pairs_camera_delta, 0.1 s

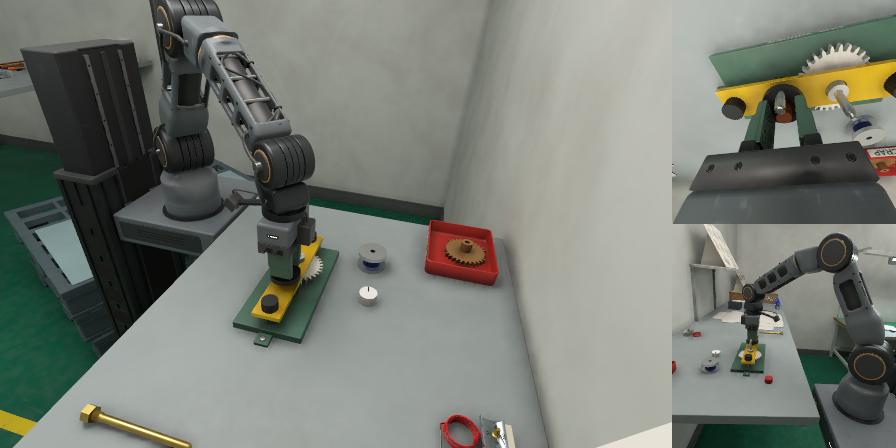R -88 69 637, -6 85 53, 25 -50 83, 28. Base. Camera 482, 5 -85 -53

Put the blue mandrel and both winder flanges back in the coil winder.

position x=+3 y=-21 z=-12 rotation rx=+0.0 ry=-0.4 rz=-0.3 grip=+40 | base forward=+0 left=+0 turn_left=+0.0
